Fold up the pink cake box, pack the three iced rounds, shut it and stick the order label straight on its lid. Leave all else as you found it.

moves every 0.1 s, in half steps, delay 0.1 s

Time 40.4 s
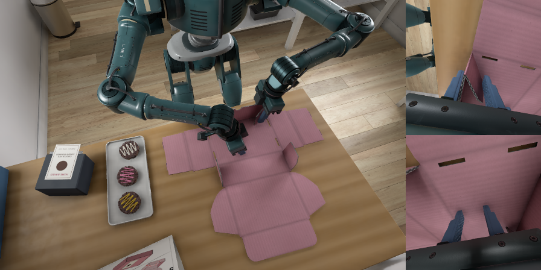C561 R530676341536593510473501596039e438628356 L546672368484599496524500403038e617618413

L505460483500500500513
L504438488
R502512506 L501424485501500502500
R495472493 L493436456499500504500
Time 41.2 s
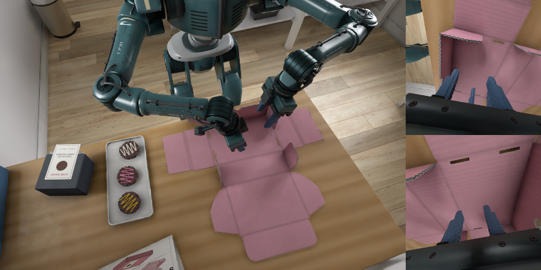C561 R527663340534594509474500596040e436622355 L544654351477597495524500403051e611612406

R432460579497504516496e446466509 L483578453495500517500
R431482594498502511500e441476514 L488600477496500512500
R430494601499500509500 L492602490
R431500605501500508497 L499576498497500503500
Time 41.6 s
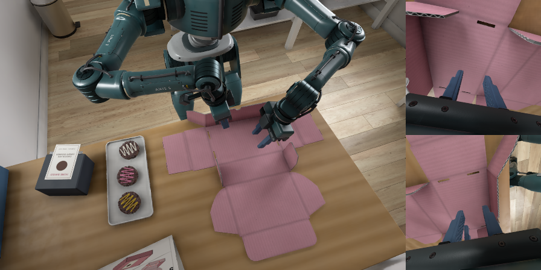C561 R513653355524597505477501597036e426614357 L540668340465593492524501403041e606620404

R432506601501500510495 L500548500
R431524588501500508500 L501524502
R431552569500500506500 L501524502
R446586538
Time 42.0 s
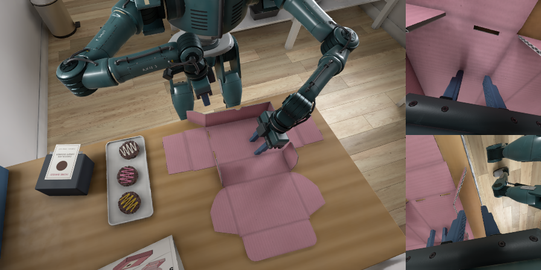C561 R498654376519598504477501597031e415614361 L540676339463592490524499403040e606625405

R467598509
R485568499501498502500
R495528498
hold
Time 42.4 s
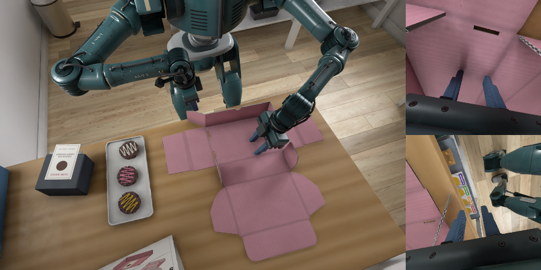C561 R490671381517598504476500597031e407621367 L540676339463592490524499403040e606625405

R501500497
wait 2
R501500496
R502500493
hold
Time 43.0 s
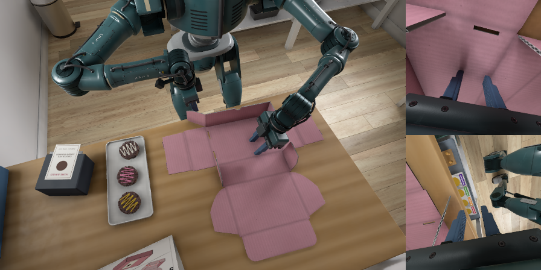C561 R490671381517598504476501597031e407622367 L540676339463592490524499403040e606625405

hold
hold
R490504482502500499505
R479506465502500499515
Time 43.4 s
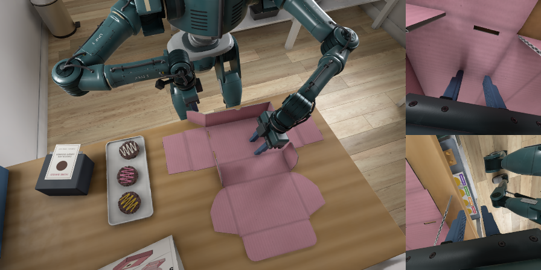C561 R490671380517598504476501597031e407622367 L540676339463592490524499403040e606625405

R474506450
R478504444500500500515
R484502442
R491502446500502500506
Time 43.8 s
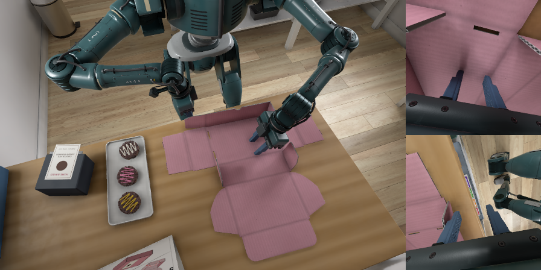C561 R486672371517598504476500597054e401620371 L540676339463592490524499403040e606625405

R511502452e517496488
R532502459e533496473
R546502469
R553502477
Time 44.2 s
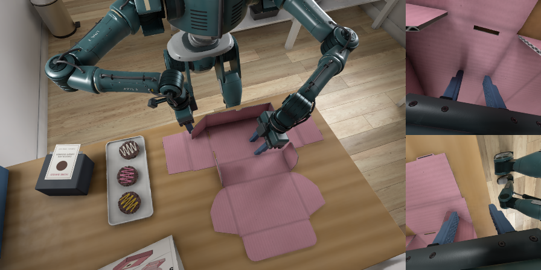C561 R488672361518598504477500597060e404619369 L540676339463592490524499403040e606625405

R557500482
R558500484498498501488
R552502492
R546502505500500500475
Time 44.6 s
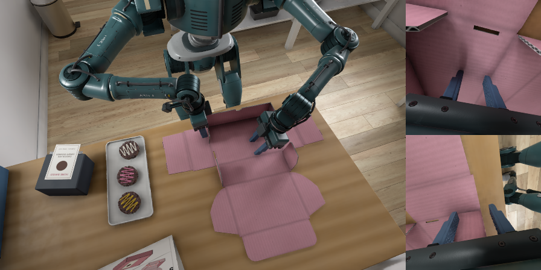C561 R499672357517598504477500597059e415621362 L540676339463592490524499403040e606625405

R536502513
R532500512502500499482
R529500511
R526502508499500498490
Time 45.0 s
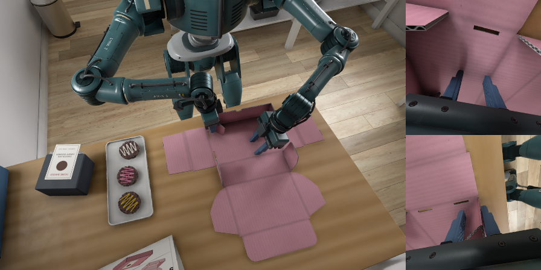C561 R507672360516599505476499597027e423622359 L540676339463593490524499403040e606625405

R518502509499500496486
R511500507
R507500502
R504500499499500498513
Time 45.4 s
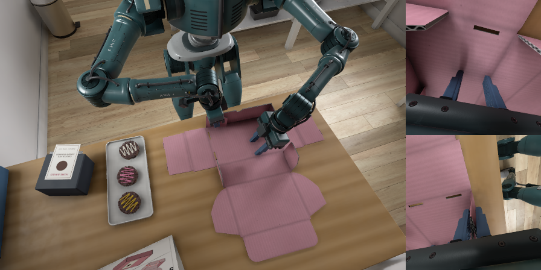C561 R510672363517598505476499597011e426623358 L540676339463592490524499403040e606625405

R504498492
R504496486500500500523
R502490482
R504484482500500500520
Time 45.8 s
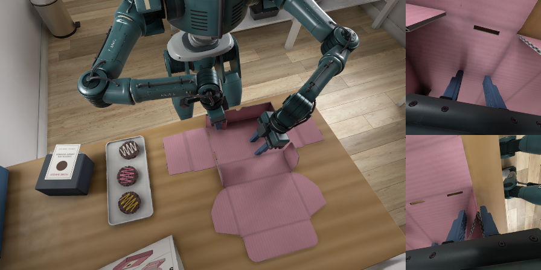C561 R511671362517598504476500597033e426622358 L540676339463592490524499403040e606625405

R504472482
R505460483500500500513
R504438486
R498422488502506499503 L499516504
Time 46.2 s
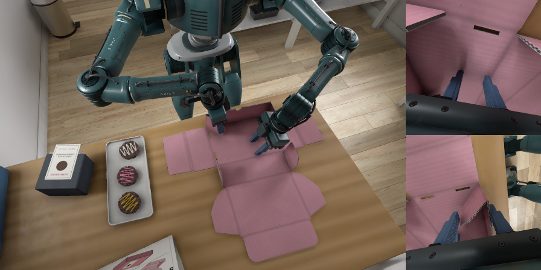C561 R511665358517598504476500597060e427620357 L540676339463592490524499403040e606625405

R468434475503532503500e478462504 L504476505
R437460461506562506510e454472514 L508426506504498499500
R426482454509582507500e445482519 L515388505502494499500
R428496453509592507511e448488521 L526390512504488499508
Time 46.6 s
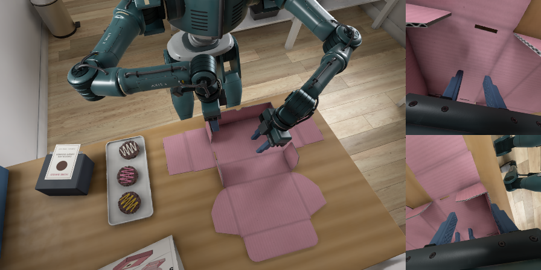C561 R505653353516599502499498600072e423613357 L541670340464593491524500403041e607622405

R430510453510594509500 L546426522508470497500e533456522
R427520456508594510511 L564464532513452493520
R424530459508592510500 L573488538514442493500
R425542463507590508509 L573498538516440492517
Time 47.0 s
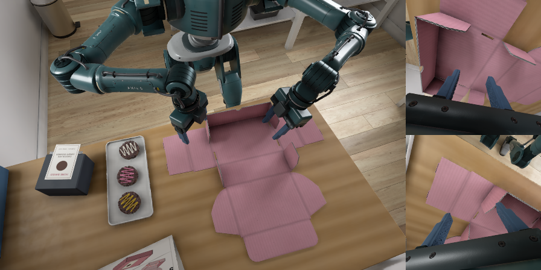C561 R490654343511599500562493578091e413611362 L550653344468594489544504410057e614613409

R439570471507582508500 L575502537516438492500
R455590482506568506500 L575506539516432492515
R476568492503540503500 L575514539518426491500
R492524496 L572522536520422491511e523492534
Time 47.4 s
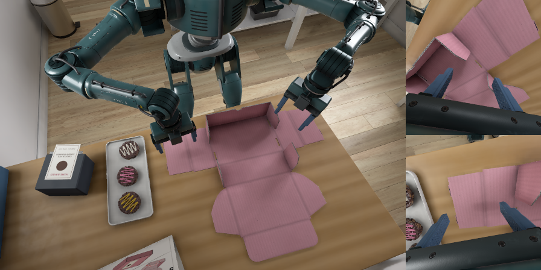C561 R477667337506600501596494529100e406616367 L566653352478597487580510441083e623611419

L570530537522418490500e520496533
L565540534522420490507e516502528
L552566526518430491500e508518516
L538584516514442493500e503526508
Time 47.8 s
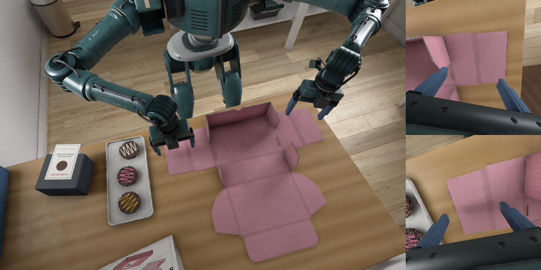C561 R476670336506600501597494523100e405617367 L581659360490599494599510496101e627610427

L518562509509466495500
L505524502
hold
L500500500
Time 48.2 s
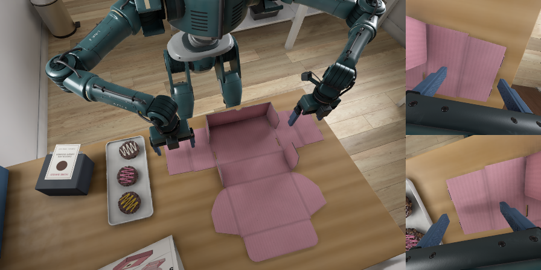C561 R477670336505600501597494523100e405617367 L586671362495600499597505524101e627614428

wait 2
R501500502
hold
R499500503
hold
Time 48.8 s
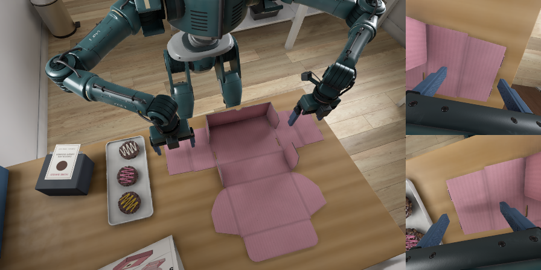C561 R477670337506600501597494524100e405617367 L586671362495600499597505524101e627614428

hold
hold
L509500497
R502504499 L517504494
R504520494 L513518495
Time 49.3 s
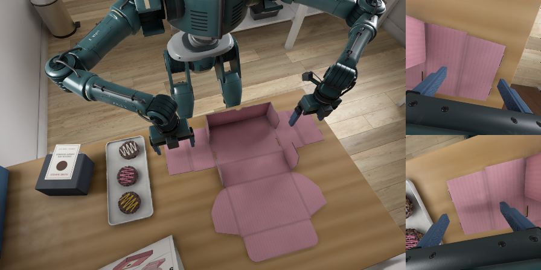C561 R476670337506600501597494524100e405617367 L587671361495600499597505524101e628614428

R507534491 L506534498
R506538494 L499538498
R506530498 L497532499
R509518501 L491518499
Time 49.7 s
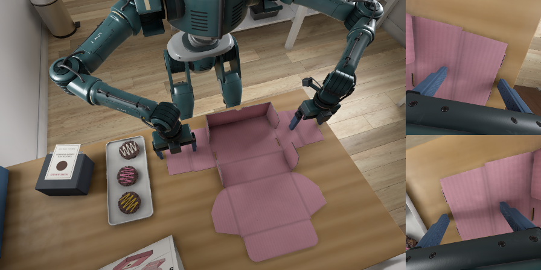C561 R478677335505600501597494523100e407619367 L588677361495600499597505524101e627616428

R514506504 L486510496
R520506503502500499500 L480510497
R521504505502500499500 L477508495501500502500
R518498504498500507500 L482504496504502492500
